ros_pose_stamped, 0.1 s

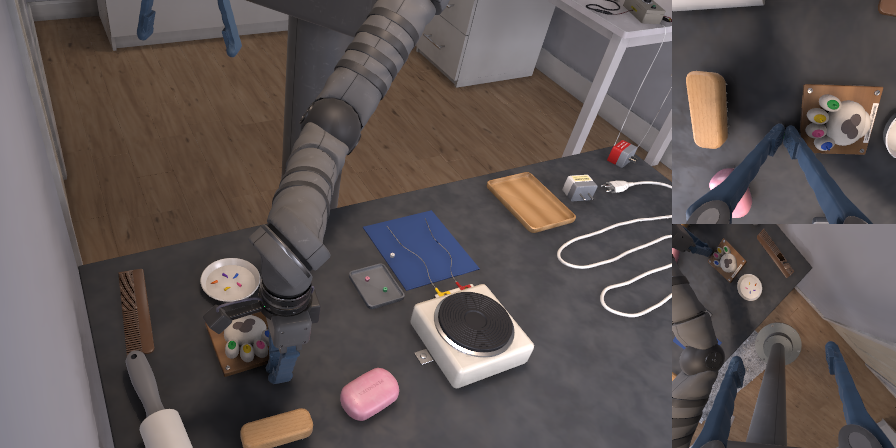R 416 0 348, 0 0 -100, 31 -95 0, 124. L 632 321 13, 1 -1 -100, -69 -73 0, 1. Camera 1079 591 773, -68 -32 -67, -50 86 9
right_pose: {position: {x: 0.4160, y: 0.0003, z: 0.3481}, orientation: {x: 0.987, y: 0.159, z: 0.000, w: 0.001}}
right_gripper: {position: 0.1240}
left_pose: {position: {x: 0.6317, y: 0.3206, z: 0.0129}, orientation: {x: 0.930, y: -0.369, z: 0.008, w: 0.002}}
left_gripper: {position: 0.0007}

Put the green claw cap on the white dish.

right_pose: {position: {x: 0.4161, y: 0.0003, z: 0.3481}, orientation: {x: 0.987, y: 0.159, z: 0.000, w: 0.001}}
left_pose: {position: {x: 0.6309, y: 0.3213, z: 0.0149}, orientation: {x: 0.929, y: -0.370, z: 0.008, w: 0.003}}
left_gripper: {position: 0.0000}
